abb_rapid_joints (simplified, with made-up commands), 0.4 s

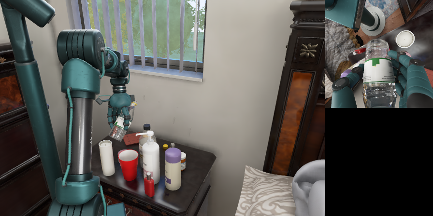R joints -72 22 98 8 75 -47, 187 442 1014, -4 -25 -97, -36 91 -22, 56, tips 0 -40 144, 35 28 146, 12 36 147, -12 33 147, -35 22 145. Camera 125 -502 1508, 23 88 -41, 96 -26 -2
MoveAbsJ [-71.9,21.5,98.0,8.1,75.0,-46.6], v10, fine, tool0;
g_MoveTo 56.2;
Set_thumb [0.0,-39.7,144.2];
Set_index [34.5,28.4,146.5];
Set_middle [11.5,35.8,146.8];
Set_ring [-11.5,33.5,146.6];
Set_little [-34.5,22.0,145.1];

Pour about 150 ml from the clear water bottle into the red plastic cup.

MoveAbsJ [-78.4,21.0,111.9,16.3,69.9,-42.7], v300, fine, tool0;
g_MoveTo 41.3;
Set_thumb [0.0,-22.5,141.5];
Set_index [34.5,21.6,144.8];
Set_middle [11.5,27.3,145.4];
Set_ring [-11.5,23.4,145.5];
Set_little [-34.5,22.3,145.7];
